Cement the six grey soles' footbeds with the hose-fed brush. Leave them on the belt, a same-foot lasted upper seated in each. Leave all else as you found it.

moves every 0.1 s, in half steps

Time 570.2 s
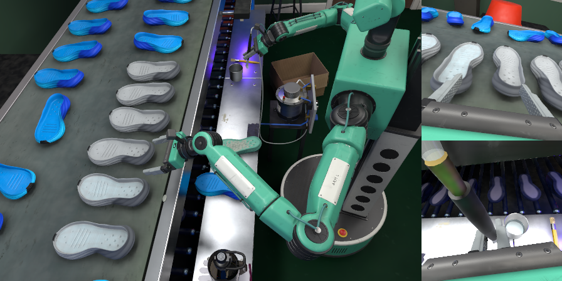C552 R510756589420561500499498600015e639730625 L425703402409541512513500599110e538698327

L528486600
L519486557502504501500
hold
L503498499
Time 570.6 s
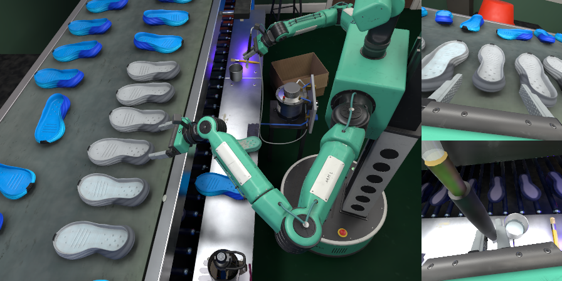C552 R510756589420561500499498600015e639730625 L428701412410541514516500599110e532698330

hold
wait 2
L502498501
L502500501
hold
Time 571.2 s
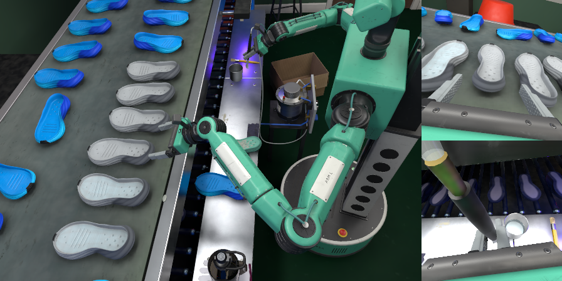C552 R510756589420561500499498600015e640730625 L428701412410541515516500599110e532698330

hold
hold
L473518504
L444540509
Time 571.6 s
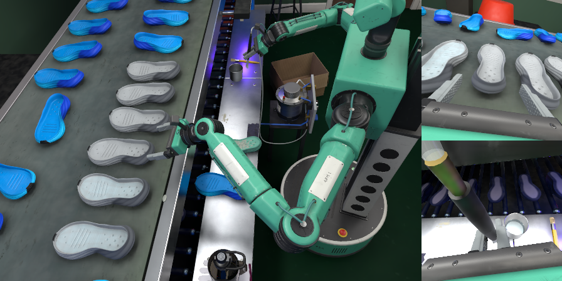C552 R510756589420560500499498600015e639730625 L424704413410541515516500599110e531698331

L424556513
L422558512500502500500
L429554510
L440542509
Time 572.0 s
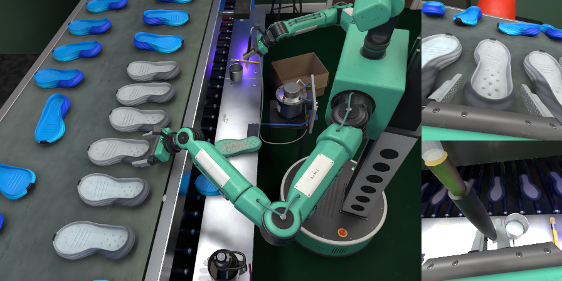C552 R510756589420561500499498600015e639730625 L408716415410541516517500599110e522702338

L458528507
L475516504499500502460
L491506501500500500460
L498498499500500500462
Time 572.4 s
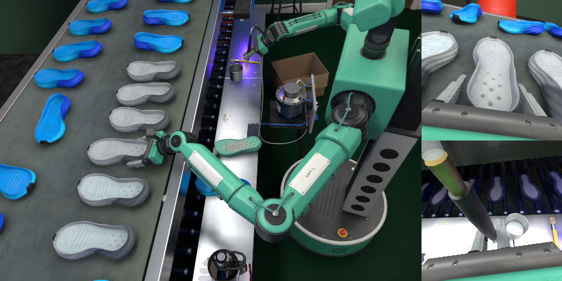C552 R510756589420561500499498600015e640730625 L403719416410541515517500599090e518704341

hold
hold
L502498501
hold
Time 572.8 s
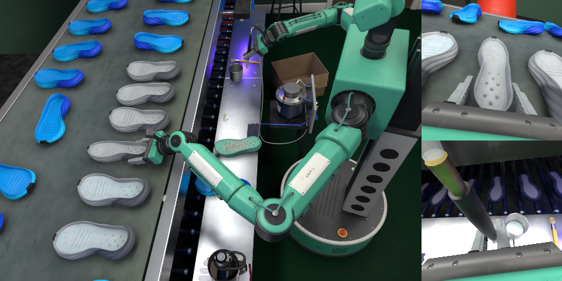C552 R510756589420561500499498600015e640730625 L403719416410541515517500599070e518704341

hold
hold
L515478499500502500495
L528456499502504501500e513484487
L544428502506512500500e522476480
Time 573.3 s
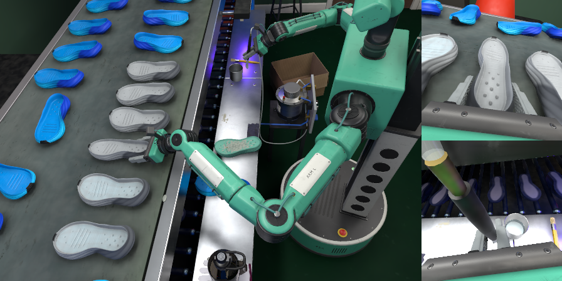C552 R510756589420561500499498600015e640730625 L405716416410541517518499598070e520702340

L554414510511520499500e530476472
L563400515517532499500
L570394519522540499500
L576390524524546498500
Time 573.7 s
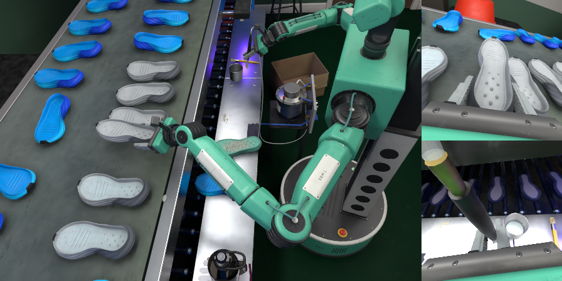C552 R510756589420561500499498600015e640730625 L417697419417539539538488592070e528698333

L582392527524548498500
L582414534523548501500
L582444540522546503500
L582486551519544506500
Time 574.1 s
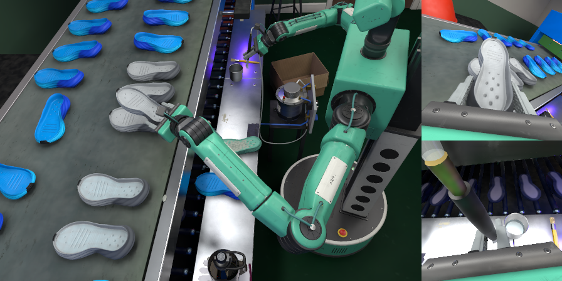C552 R510756589420561500499498600015e640730625 L434680426436531570566475571070e534696329

L582522557514540509500
L583556568511538510500
L583574572511538512500
L583586572511538512500
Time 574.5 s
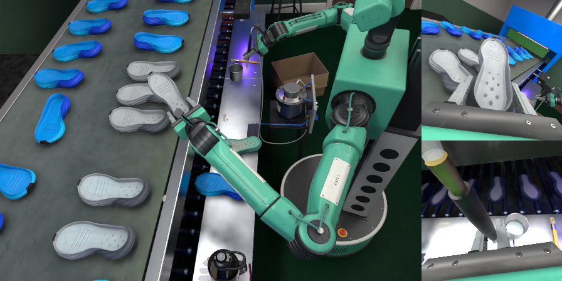C552 R510756589420561500499498600015e639730625 L451689439457520588584474547070e539697326

L581588572510536514500
L583588572508536513500
L584588570508536513500
L585586568511536512500
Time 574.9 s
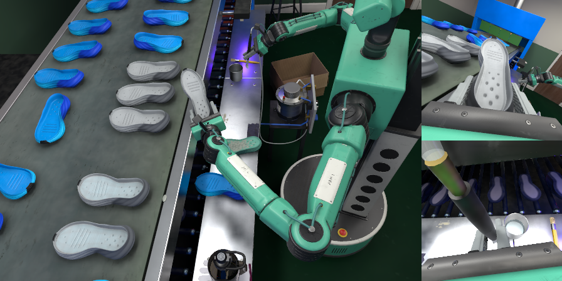C552 R510756589420561500499498600015e639730625 L466705452477511597595479525070e537700327

L585586568510536514500e457534528
L585584568510536514500e453542533
Re497494501 L583584568508536513500e449554540
L576586570506532513500
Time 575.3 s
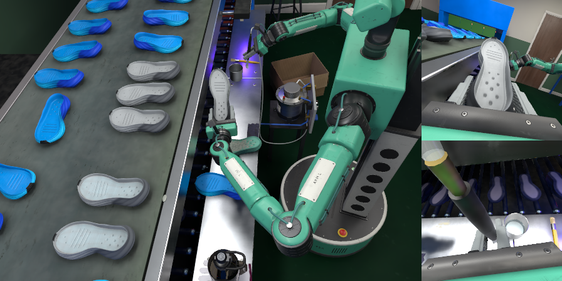C552 R510756589420561500499498600015e639730625 L485725468505502600599488495070e528709333

L564586574503528511500
L549586582497520509500
L531586589490512509500
L517586594485504508500e438542578
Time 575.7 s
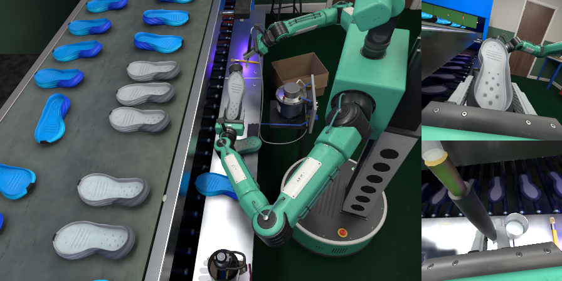C552 R510756589420561500499498600015e639730625 L496744485520505598598495480070e517722346

L505588599481498506500e435530586
L498588601479496506500e435520594
L496586600479494506500e437514601
L495586602479494506500e438508608
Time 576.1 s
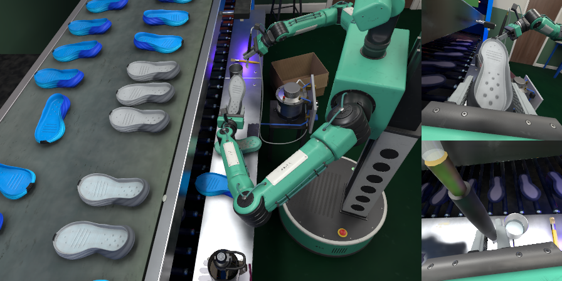C552 R510756589420561500499498600015e639730625 L496760504519517597598497481070e504728365

L496586600479494506500e442502616
L495586597479496506500
L495584591481496506500
L496582575484496505500
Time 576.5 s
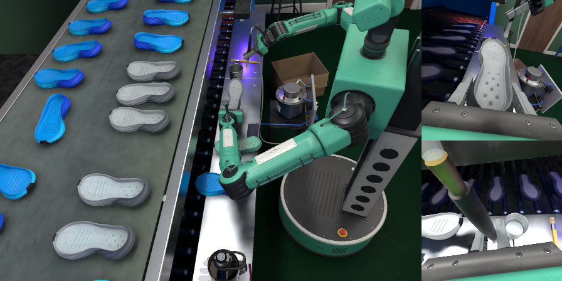C552 R510756589420561500499498600015e639730625 L495781527515534593599499484070e493728389

L498578556488496504500
L499570535493496502500
L500562519496498501523
L498550506
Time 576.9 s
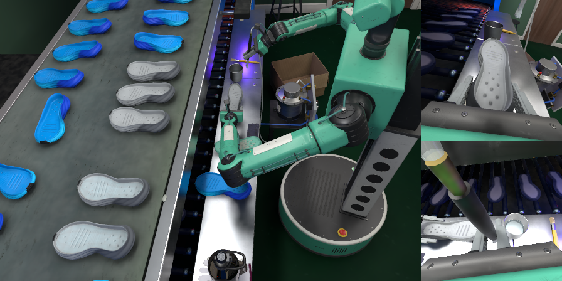C552 R510756589420561500499498600015e640730625 L495797536513540591599500486080e493734402

L499540497
L499524496500498500500
hold
hold
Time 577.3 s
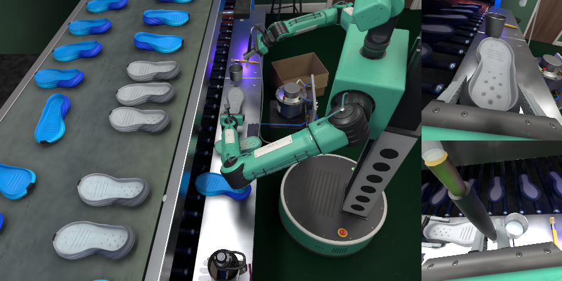C552 R510756589420561500499498600015e640730625 L495802536512541591599500487093e495739403

hold
L501498498
L501498498500500500497
L499498496500500500509
hold
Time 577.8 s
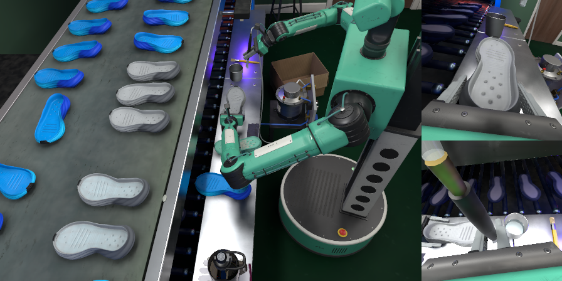C552 R510756589420561500499498600015e640730625 L494802536512541590599499487092e495739403

hold
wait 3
R484514465
R465530429
R451542401
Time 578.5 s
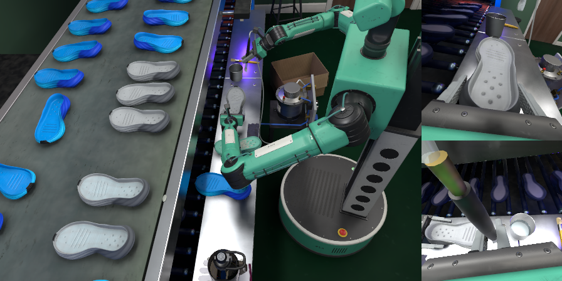C552 R507759582420561500499498600015e634736623 L494802536512541590599499487093e495739402

R448544392
R453550389e411582445
R460554394e423574440
R470554408e441564442
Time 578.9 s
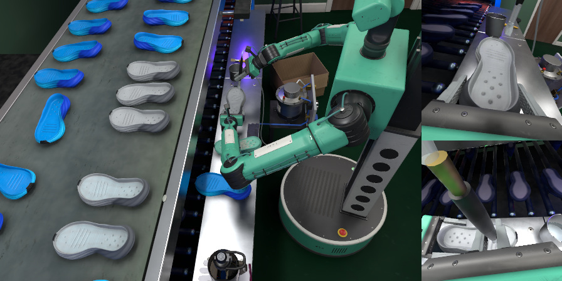C552 R497768563420561500499498600015e616753612 L494802536512541590599499487093e495739403

R480552422e458554448
R491542446
R496530467
R500514487
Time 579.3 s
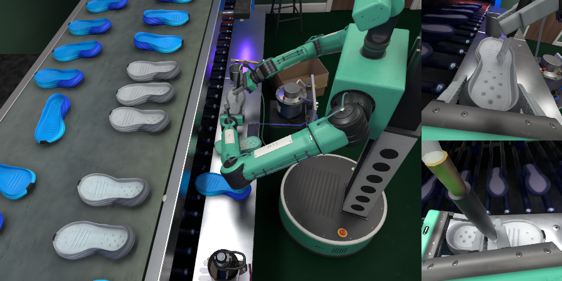C552 R493779548420560500499498600015e610762604 L494802536512541590599499487093e495739403

R501504496
hold
hold
hold
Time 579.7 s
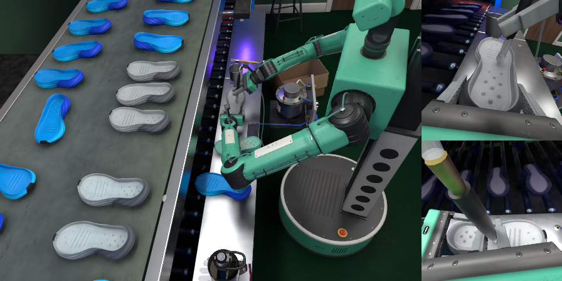C552 R493779548420560501499497600015e610762603 L494802536512541591599499487093e495739402

hold
R496508556
R497510611499500502500
R519508633501500503500
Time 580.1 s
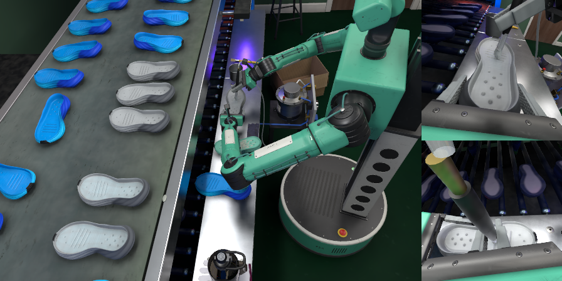C552 R492780558420560499499499600015e615758608 L494802536512541591599499487093e495739403

R547502606e577444553
R549500548e552464532
R530502491
R481504437
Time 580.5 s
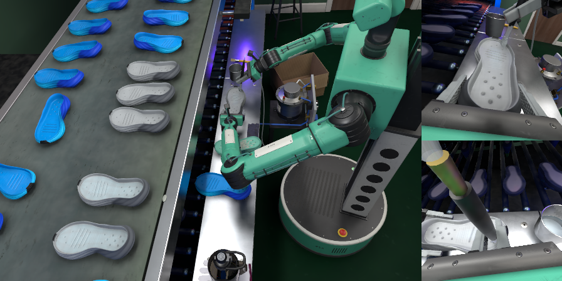C552 R499780570419558500499498600015e626752615 L494802536512541590599499487094e495739402

R443504399
R446496366 L501498498500500500497
R479494343e412564418 L500498500
R508494338e431560418 L500498500499500502505
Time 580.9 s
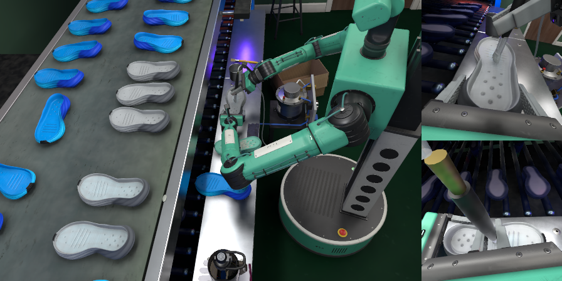C552 R491779545420559502499496600015e607764601 L494802536512541590599499487096e495739402

R519496350e443552420
R493498390
R459500434
R440502490
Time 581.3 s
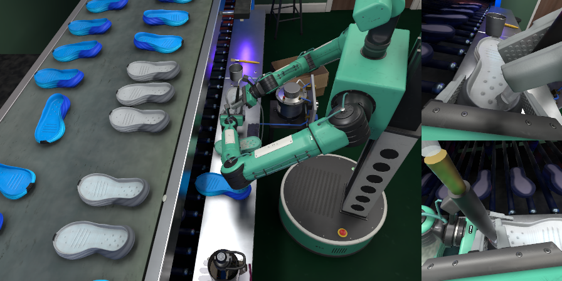C552 R489778522420560501499497600015e595772586 L494802536512541590599500487097e495739402

R447504537
R492506580
R533508608e571470577
R531512635e578456587
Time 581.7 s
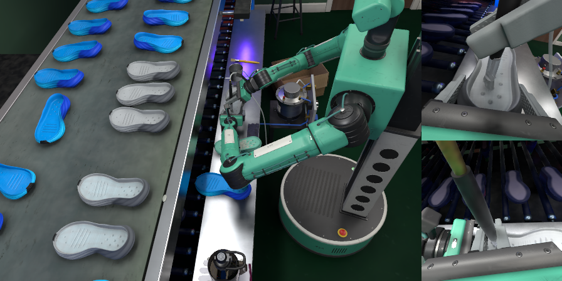C552 R484778531419559499499499600015e599768594 L494802536513541590599499487097e495738403

R503514655e563444582
R493514664e559438575
R505512660e564438568
R535504623
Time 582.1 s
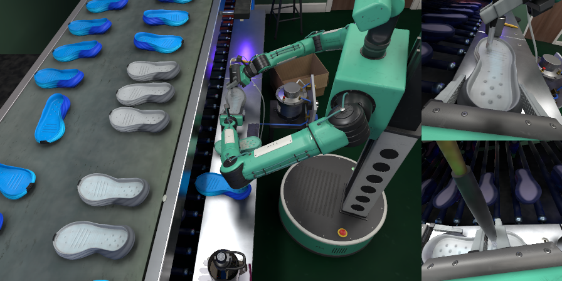C552 R486780565419559499498500600015e613756609 L494802536513541590599499487097e495738403

R563496572
R582504502 L501498498
R583510441
R549506386
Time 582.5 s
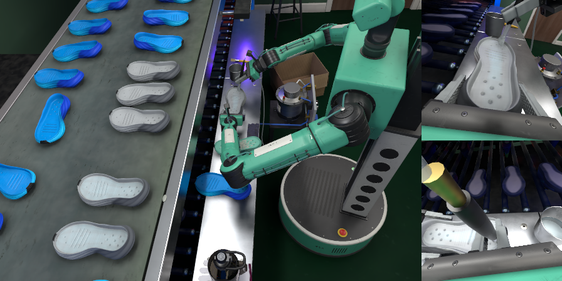C552 R498780571419559500499498600015e626753614 L494802536513541590599499486097e495738403

R508500355e437568441
R466494343e394572420 L500498500502500501500
R445494344e380566405
R461494358e402554408
